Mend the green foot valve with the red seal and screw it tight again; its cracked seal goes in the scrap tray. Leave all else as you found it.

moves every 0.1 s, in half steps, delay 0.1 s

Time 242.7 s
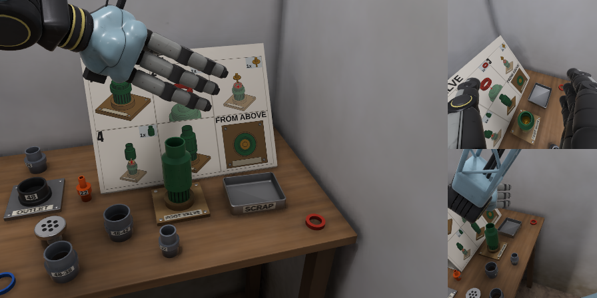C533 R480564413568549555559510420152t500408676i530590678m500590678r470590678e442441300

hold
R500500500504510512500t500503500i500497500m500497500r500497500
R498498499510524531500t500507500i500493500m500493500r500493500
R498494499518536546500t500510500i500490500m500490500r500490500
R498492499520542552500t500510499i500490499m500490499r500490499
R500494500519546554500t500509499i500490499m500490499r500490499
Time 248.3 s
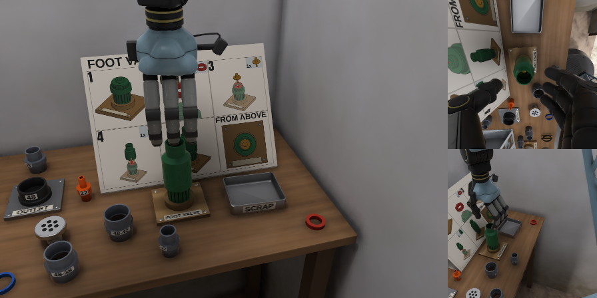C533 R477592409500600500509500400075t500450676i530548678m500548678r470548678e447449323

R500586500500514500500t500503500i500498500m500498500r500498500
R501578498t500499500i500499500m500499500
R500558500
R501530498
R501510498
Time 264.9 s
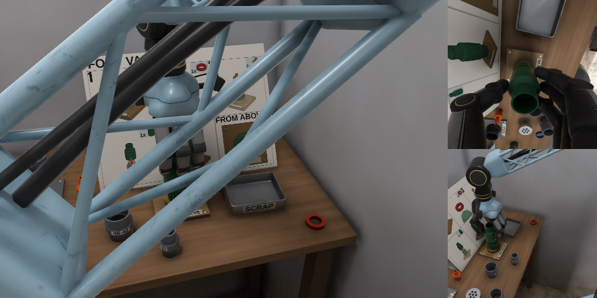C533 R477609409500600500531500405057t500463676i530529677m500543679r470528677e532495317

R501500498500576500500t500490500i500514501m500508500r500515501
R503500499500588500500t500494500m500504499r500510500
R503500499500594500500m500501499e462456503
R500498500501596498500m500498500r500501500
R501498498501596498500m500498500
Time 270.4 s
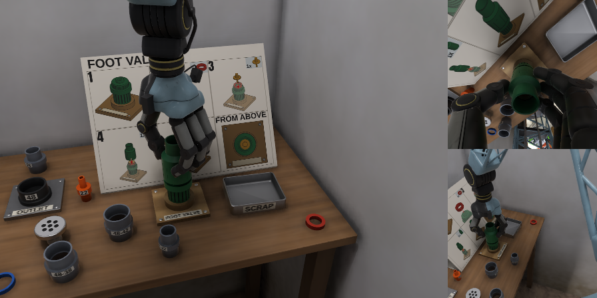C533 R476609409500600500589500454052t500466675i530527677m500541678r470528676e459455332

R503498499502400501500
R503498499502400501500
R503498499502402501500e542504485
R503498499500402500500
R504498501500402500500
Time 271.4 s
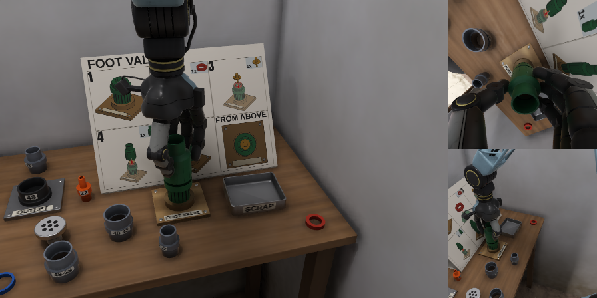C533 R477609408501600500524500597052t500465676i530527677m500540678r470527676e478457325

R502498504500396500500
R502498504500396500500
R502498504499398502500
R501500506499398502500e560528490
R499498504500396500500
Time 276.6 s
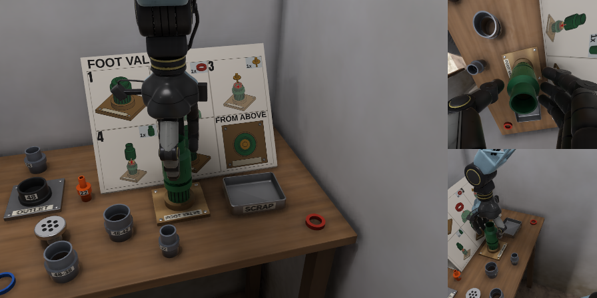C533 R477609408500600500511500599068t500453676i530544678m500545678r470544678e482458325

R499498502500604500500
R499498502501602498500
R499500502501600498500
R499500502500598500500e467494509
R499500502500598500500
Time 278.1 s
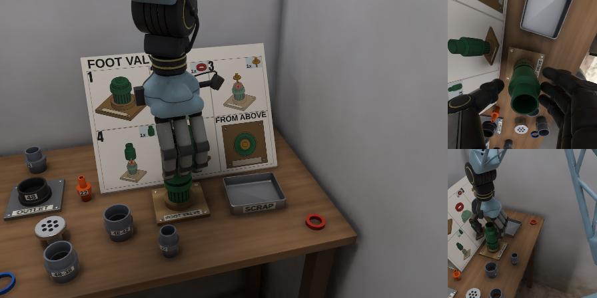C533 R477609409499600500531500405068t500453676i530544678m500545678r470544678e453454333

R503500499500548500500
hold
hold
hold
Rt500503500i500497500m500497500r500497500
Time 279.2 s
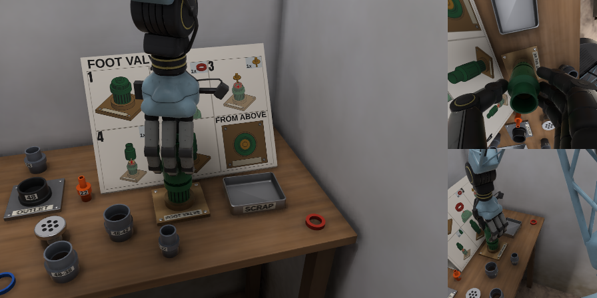C533 R477609409500600500496500400054t500463676i530532678m500540679r470532678e450454334

R499500497500446500500t500501499i500501500m500498499r500499499
R499500497500422500500t500506498i500499499m500494499r500497499
R498498499500406500500t500513497i500496499m500493500r500496499
R497498498500398500500t500516496i500494498m500492499r500494498
R499498497500398500500r500493498
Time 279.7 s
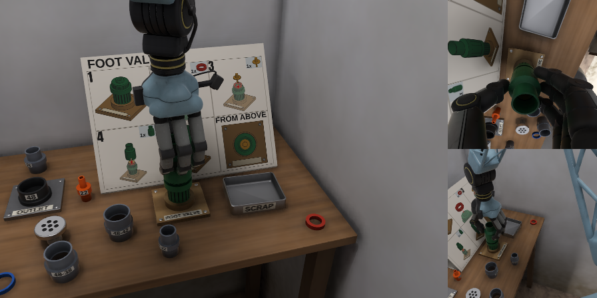C533 R477609410500600500546500411053t500465676i530528677m500542678r470528678e455454333

R499498497500398500500i500496499m500491499
R499498497500398500500e539502485
R502498497500400500500
R502496497500400500500
R504496498500398500500
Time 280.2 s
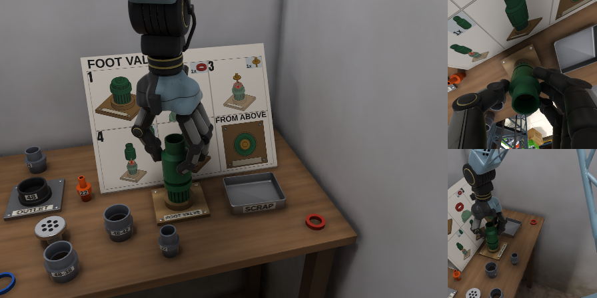C533 R476609409501600500599499483052t500466676i530526677m500541678r470527678e463455330

R504496498500398500500
R506496499500400500500
R504496501500400500500e546508485
R504496501499398502500
R506496502499398502500
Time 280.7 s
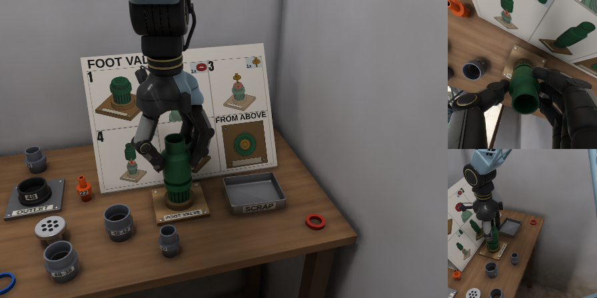C533 R476608408501600500574499567052t500466676i530526677m500541678r470527678e472456326

R505496503500398500500
R505496503500400500500
R505496503500400500500
R504496505500398500500e552518487
R504496505500398500500
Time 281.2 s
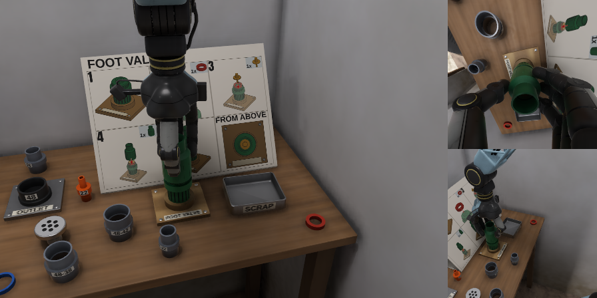C533 R477608408500600500492500600052t500466676i530526677m500541678r470526678e483459323

R504496505500398500500
R501496506500398500500
R501494506500400500500e557528488
R501494506500400500500
R498494506500398500500
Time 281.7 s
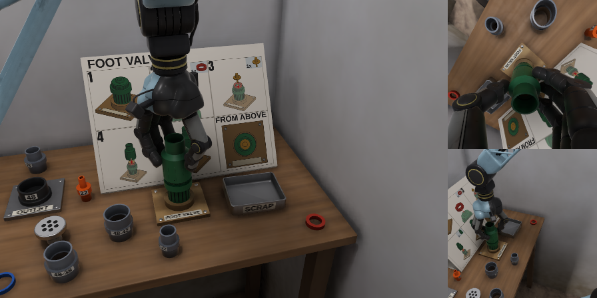C533 R478608408500600500416500554052t500466676i530526677m500541678r470526677e497465320

R498494506500398500500
R498494506498398499500
R497494505500400500500e555542494
R495494504500402500500
R496494502500404500500t500515496m500491498r500495499
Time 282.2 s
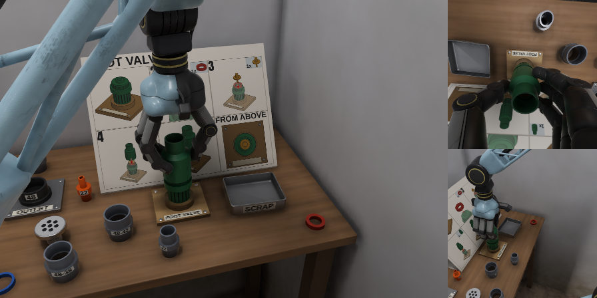C533 R478608409500600500406500466052t500466676i530526677m500541678r470526677e512474318

R496494502500402500500e548544494
R497494501500404500500
R500500500500416500500
R497500501500432500500e532536500
R497500501500460500500
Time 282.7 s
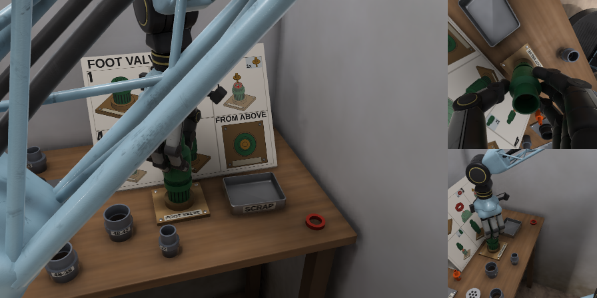C533 R478607409500600500463500407052t500466676i530526677m500542678r470527678e523485316

R501500498500484500500
hold
hold
R500480500
R500458500500502500500
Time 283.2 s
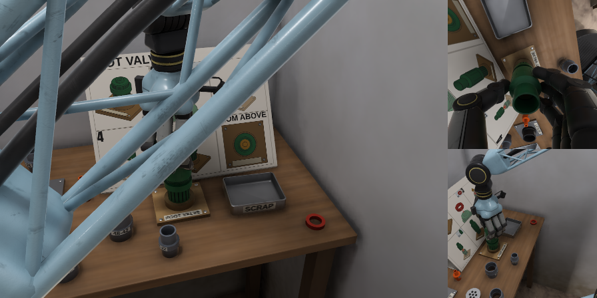C533 R477607409500600500481500402052t500467676i530526677m500542678r470527678e526488316

R504444493500508500500
R512448486498520499500
R527462470500544500500e481460453
R541478453500568500500e475452440
R549490441500580500500e470450437
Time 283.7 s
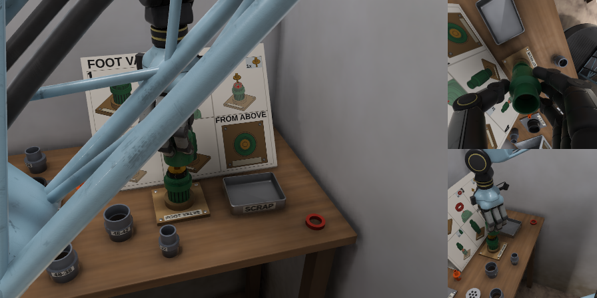C533 R480596407500600500465500406052t500467676i530526677m500542678r470527678e522480308

R550496444500580500500e464450442
R550502444500580500500
R550506444499580502500
R549526446499578502500
R545548451500572500500
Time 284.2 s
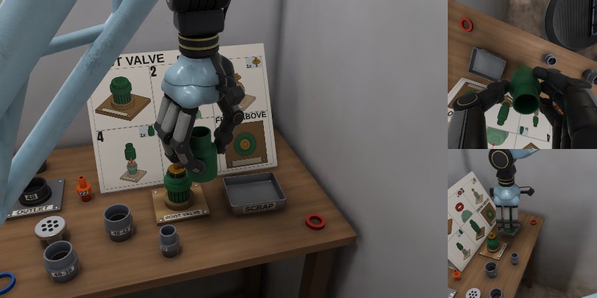C533 R493595392500600501412500453052t500467676i530526677m500542678r470527678e513467293

R535570463500552500500
R521582476500532500500e517518528
R509592490500516500500e531534543
R504590498e531538547
R497572501e524534543
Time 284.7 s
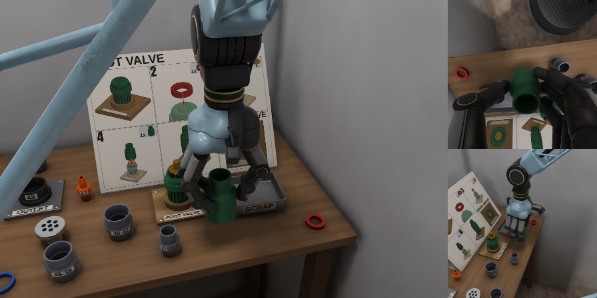C533 R501614384499600500400499493052t500467676i530526677m500542678r470527678e514468296

R497554501
R500536500
R500524500
R500512500
hold
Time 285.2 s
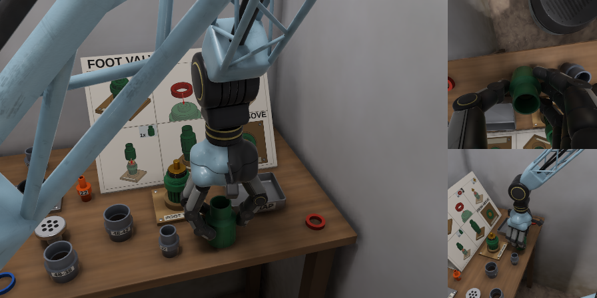C533 R501628384500600500400500493052t500467676i530526677m500542678r470527678e518474304

hold
hold
Rt500507499i500498500m500495499r500497500
Rt500501500i500499500m500499500r500499500
R500498500500498500500t500499500i500501500m500501500r500501500
hold
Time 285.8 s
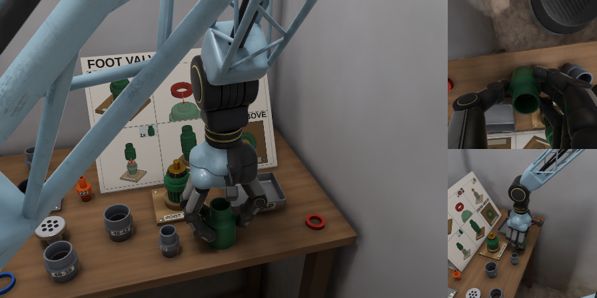C533 R501628384500600500400500493054t500465676i530527677m500543678r470528678e518475305

Rt500499500i500502500m500501500r500501500
R500500500i500502500m500501500r500502500
R500500500500498500500t500495500i500506500m500505500r500506500
R500496500t500490499i500514500m500508500r500514499
R500480500t500488499i500516500m500510499r500516499
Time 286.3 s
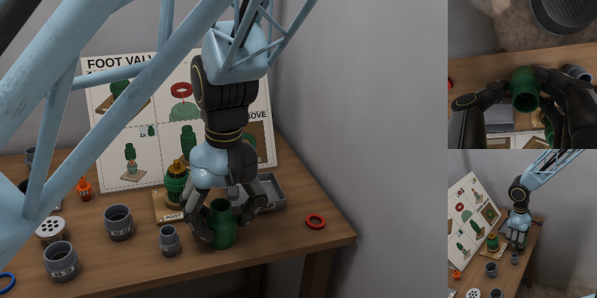C533 R501628384500600500400500491061t500462676i530531678m500546678r470532678e519475305

R500460500t500489500i500515501m500511500r500514500
R499436497i500509500m500507500
R499418497500502500500t500496500i500504500m500502500
R498412499m500499500e468462452
R500414500m500498500e470468455
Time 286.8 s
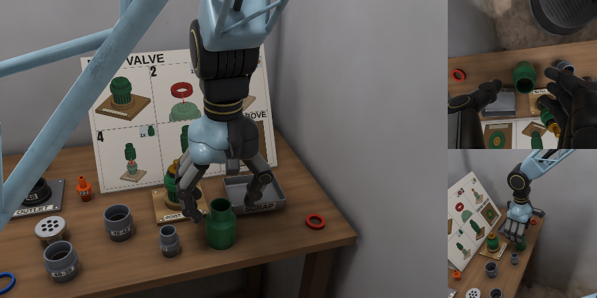C533 R501613383500600501400500492084t500450676i530548678m500557678r470548678e513468297

R500432500497502501500m500497500e477476465
R500452500m500497500
R499478502m500497500
Rm500497500
Rm500497500
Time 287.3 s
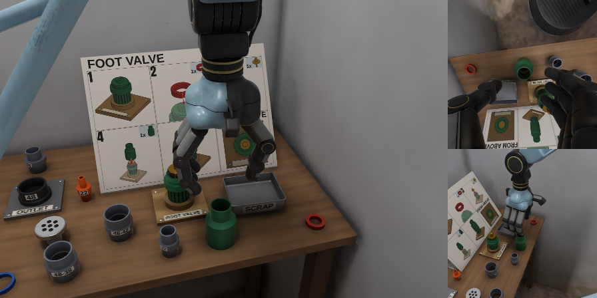C533 R500600384500600500400500493081t500449676i530548678m500553678r470548678e508462290

R501500498m500497500
Ri500501500r500501500
Rt500493502i500510501m500504501r500511501
Rt500480504i500532500m500518503r500532500
Rt500466502i500552494m500531501r500551494
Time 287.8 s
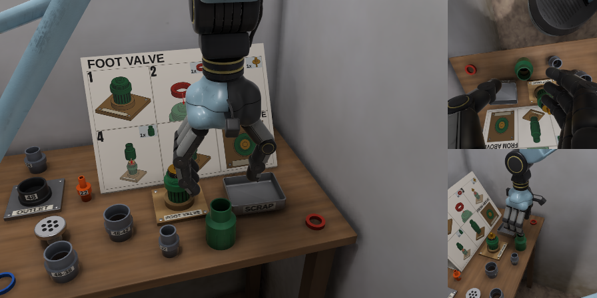C533 R501600383500600500400500493084t500446677i530554679m500553679r470555679e508462290

Rt500468499i500555484m500532498r500555484
Rt500475496i500539483m500522497r500539483
Rt500488497i500523486r500523486
Rt500494498i500513490r500513490
Ri500507494
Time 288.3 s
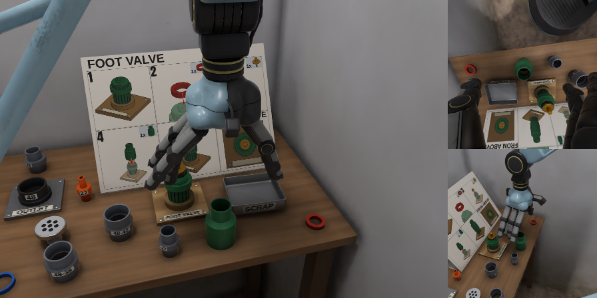C533 R501600383500600500400500493152t500409677i530620661m500590678r470620661e508462290

R499500502502506501500t500500499m500498500
R493500507505532503500t500505500m500494500
R485500512509562504500t500508500m500492500
R478500519511584505500t500510500m500491500
R477500520512596508500t500510500m500490500
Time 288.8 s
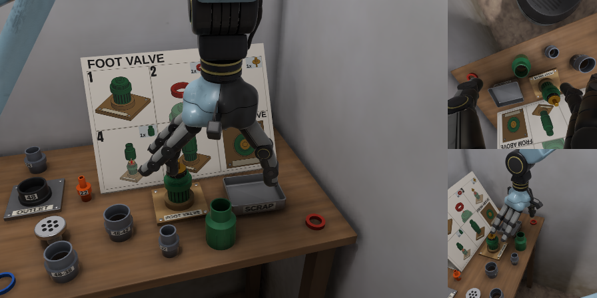C533 R499600385499600504403498523145t500414676i530622660m500583678r470624657e504460291

R477498520512600511500t500509500m500490500
R475498519514602512500t500507500m500489500
R475500519514602514500t500506500m500489500
R477500520513600516500t500506500m500489500e448478513
R478500519514598519500t500507499m500489499
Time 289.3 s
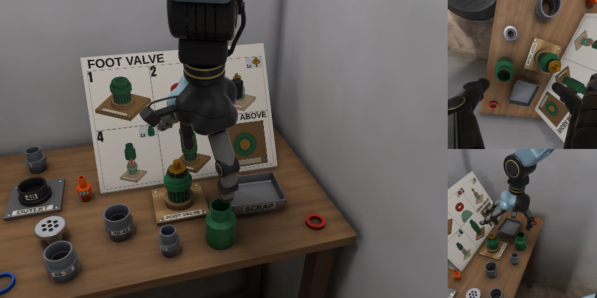C533 R492600391498598517459483590117t500426677i530622660m500566678r470624657e487451296

R475500519514594519500t500508499m500489499
R478500519512584515500t500508499m500489500
R479500517510574514500t500508500m500489501
R480498515508568513500t500509500m500489500
R482498512509562511500t500510500m500488500
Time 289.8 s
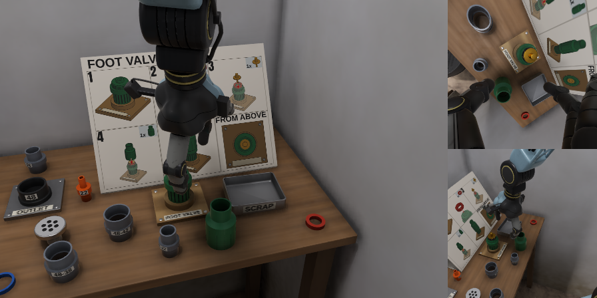C533 R487600396501596528537474589089t500437676i530622660m500549678r470624657e474447300

R484500513508556510500t500510500m500488500
R484500513508554510500t500509500m500488500
R485500512508550510500t500509500m500489500
R485500512509546508500t500510500m500489500
R489500509507542507500t500511500m500489500
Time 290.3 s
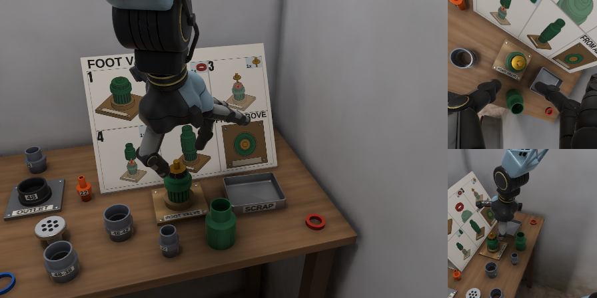C533 R482600400507594532577475559059t500450676i530622660m500532678r470624657e462445305

R486498510507540507500t500512500m500495500
R486498510509540508500t500512500m500496500
R487500508508540510500t500512500
R489500509508540510500t500512500m500498500
R489500509510540509500t500501499m500497499e474500509
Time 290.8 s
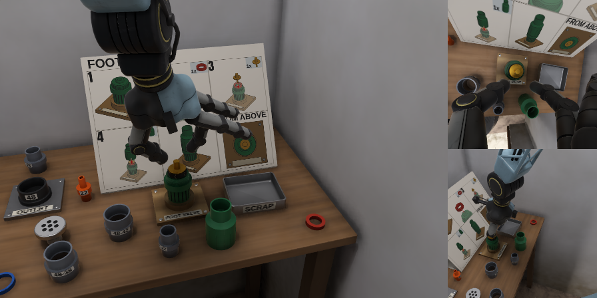C533 R479600402511593535595479525034t500466676i530622659m500523678r470624657e454444308

R487500508510540509500t500504498i500501499m500491497r500497502e476500508
R490500508509542511500t500503500i500503497m500500501r500501500e473500511
R490502508509542511500i500503497m500502501e472500513
R491504506511544512500t500503501m500504501e472502513
R495506504513546513500t500499500m500501500e471502511
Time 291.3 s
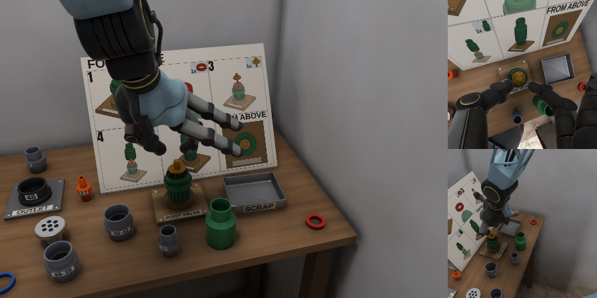C533 R477601404516591538598488487026t500472676i530621660m500521678r470625657e447444311

R496502502509532508500t500504498i500502498m500492497r500497503
R499500502t500501500i500504497m500501500r500499500
R500498500502502501500m500499500
Rt500504499i500501499m500495498r500497502
R500500500t500509497i500494505m500487495r500495504
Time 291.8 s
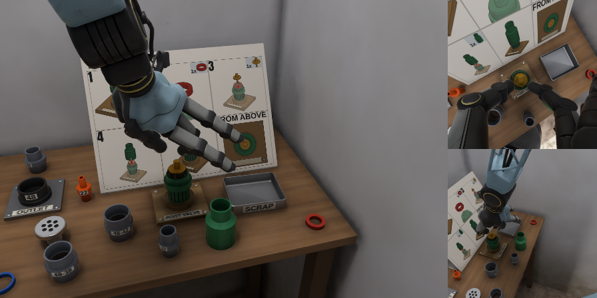C533 R476601405518590540595495468023t500474675i530623658m500520677r470623658e443444312

R500502500t500501500i500501499m500504501r500501499
R503512509r500503498
R506524516
R505536518t500498501r500502499
R503538509t500499501
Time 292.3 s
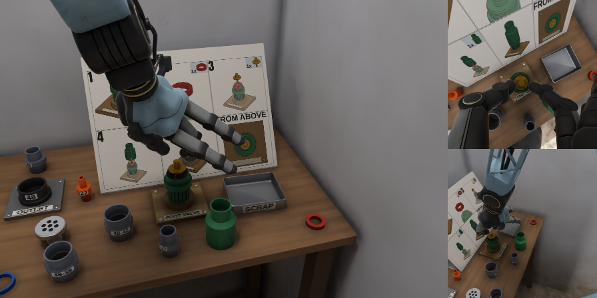C533 R477604407518590540595495468022t500476675i530624657m500521678r470624657e443446316

R502532501
R501522498500500500500
R500510500
R500504500
hold
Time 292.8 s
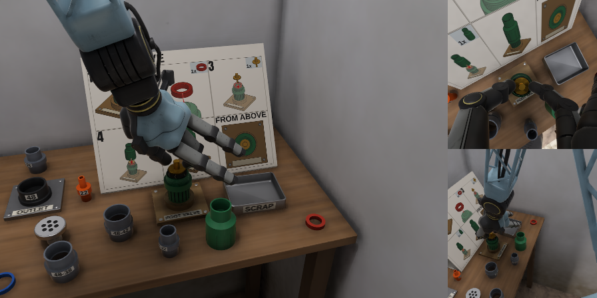C533 R477611408518590540595495468024t500475676i530624657m500522678r470625657e441449324

hold
Rt500501500m500499500
Rt500505500m500496500
hold
Rt500505500m500496500
Rt500505500m500496500
Rt500505500m500496500
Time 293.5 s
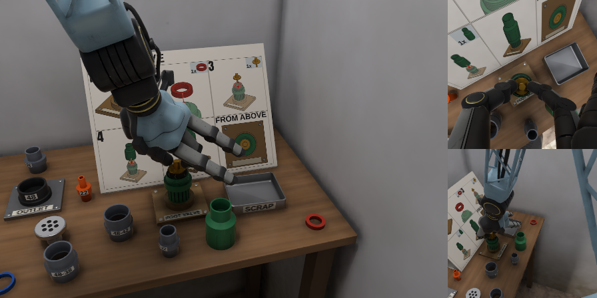C533 R477611408518590540595495468015t500480676i530624657m500518678r470625657e441449325

Rt500505500m500496500
Rt500501500m500499500
Rt500504498i500498501m500494497r500499501
Rt500508496i500493506m500487494r500495504
R500498500t500511495i500493506m500483492r500491507
R500484500i500492506m500484493r500492506
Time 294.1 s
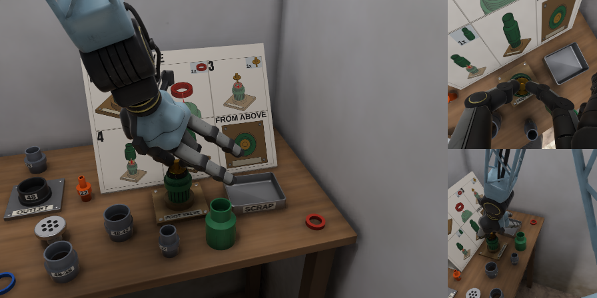C533 R477611408518590540595495468008t500484676i530620660m500515677r470621660e441449325

R501470498i500492506r500492506
R501460498i500492506r500492505
R505458496498500499500i500492505m500484494r500492505
R523464484496506495500i500492505r500492505
R543472469494514491500i500492505r500492505
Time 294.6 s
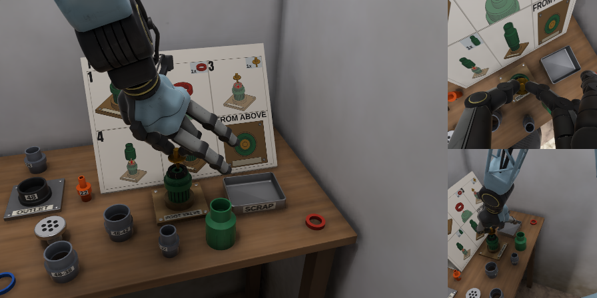C533 R478602407519590539594494468007t500484675i530608670m500514677r470608669e443446317

R560484454491520492500i500492505r500492505
R575494447490522493500i500493504r500491504
R572500450494518498500
R556500460499512504500r500495502
R548500465502510508500e534496482
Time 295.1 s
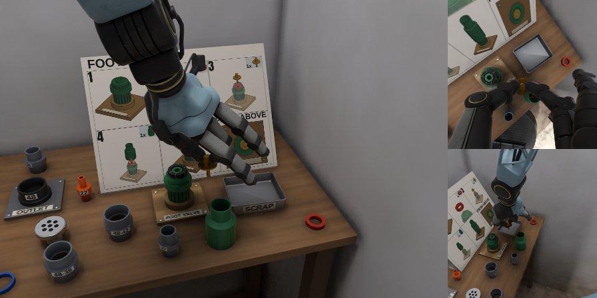C533 R494600396528591530588488454007t500484675i530598675m500514677r470596675e442444312

R545504470502510508500e532498488
R537512477500508507500e533502498
R526514483498506506500e528504502
hold
hold
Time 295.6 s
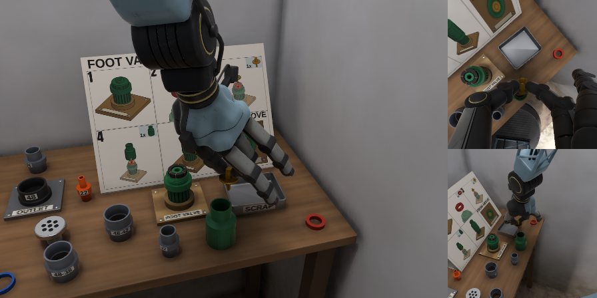C533 R503602389524593529585494448007t500484675i530598675m500514677r470595676e450444310

hold
hold
R491502484
R483508472
R481522471
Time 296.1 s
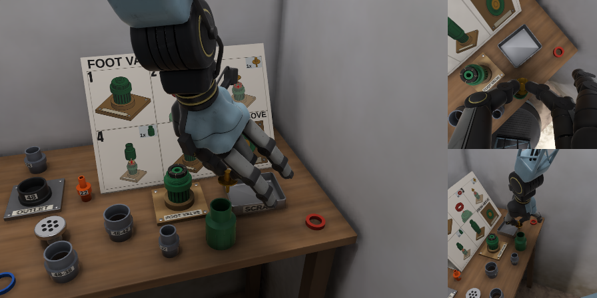C533 R502602387524593528585494448007t500484675i530598675m500514677r470595676e450444309

R484538477502500501500
R492542487
R497534493
R500522500
R500516500
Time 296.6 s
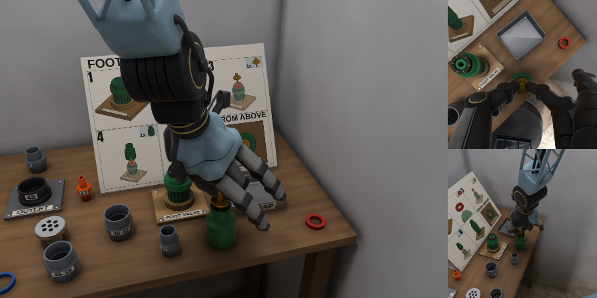C533 R499611383524593529585495448007t500484675i530598675m500514677r470595676e450446314

R500508500
hold
hold
Rt500505498m500492497
Rt500501500m500499500
Rt500499500m500501500
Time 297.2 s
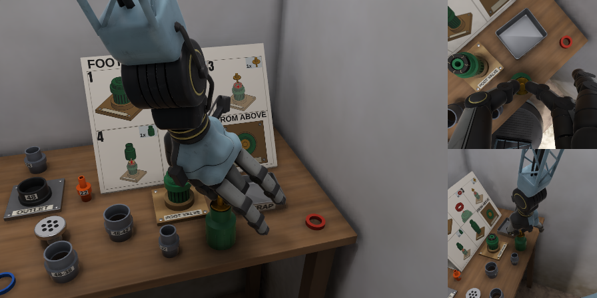C533 R499612383524593529585495448008t500484675i530598675m500515677r470595676e451446317

hold
R500500500500498500500t500499500m500500499
R500496500t500499500m500501500
R499480502t500494500i500502499m500505500r500502499
R493464507t500489499i500514492m500509500r500515492
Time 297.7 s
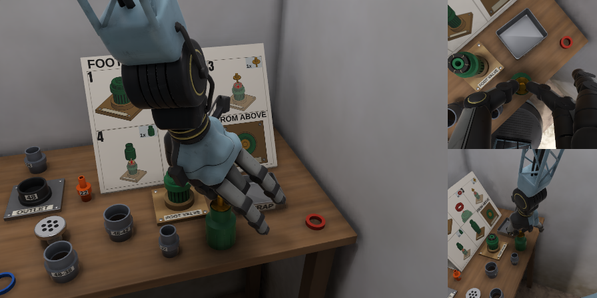C533 R499612383523593529586495449012t500482676i530598675m500517678r470595676e451446316

R473464530503494499500t500488500i500520487m500511500r500520489
R453476552506486499500t500488500i500519487m500512500r500520488
R437490571506480499500t500489500i500512491m500511500r500515489
R430498576506478499500t500492500i500508494r500510492
R432508572506478499500i500504496
